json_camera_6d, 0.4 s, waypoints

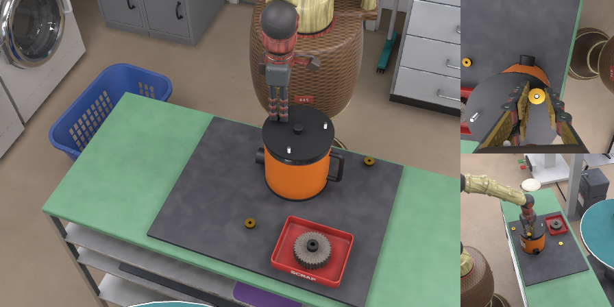R 125 -112 1425, 7 63 78, 21 -77 60, 25. Base. Camera 2124, -7 -63 -78
{"arm": {"position": [0.125, -0.112, 1.425], "rotation": [-0.976, -0.117, 0.185, 0.207, -0.770, 0.603], "gripper": 0.025}, "base": [0.000, 0.000, 0.000]}

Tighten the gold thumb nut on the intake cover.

{"arm": {"position": [0.125, -0.111, 1.425], "rotation": [-0.377, -0.703, 0.603, 0.924, -0.335, 0.187], "gripper": 0.016}, "base": [0.000, 0.000, 0.000]}
